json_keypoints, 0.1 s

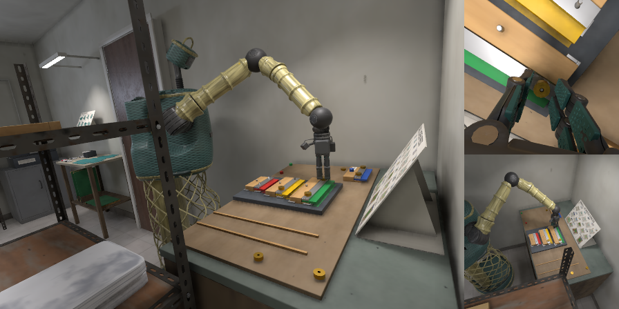R 762 -414 88, 0 0 -100, 20 98 0, 35. Camera 563 -1425 404, -17 97 -19, 98 15 -12
{"arm": {"points": [762.4, -413.5, 207.8, 756.4, -440.5, 87.8, 767.5, -386.7, 87.7]}}

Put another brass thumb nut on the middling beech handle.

{"arm": {"points": [768.8, -401.2, 233.4, 766.1, -428.7, 113.4, 770.5, -374.0, 113.3]}}
